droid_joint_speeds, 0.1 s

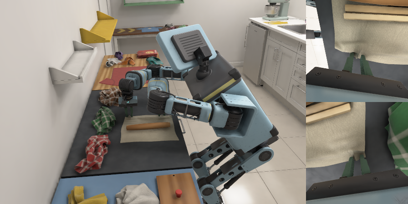R joints 124 30 -84 90 88 -96 -30, 568 -143 813, 0 -2 -100, 100 1 0, 19. L joints 137 -8 -96 96 -79 81 3, 365 -128 813, -1 0 -100, 99 -17 -1, 20. Torso joints 263. Base. Camera 476 1203 1600, -4 -88 -46, -100 7 -4

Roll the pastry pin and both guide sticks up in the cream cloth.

[0.01, 0.00, -0.01, 0.02, -0.01, -0.01, 0.02, 0.86, -0.03, 0.01, -0.01, -0.01, -0.01, -0.01, -0.02, 0.87, 0.000, 0.000, 0.000, 0.00]
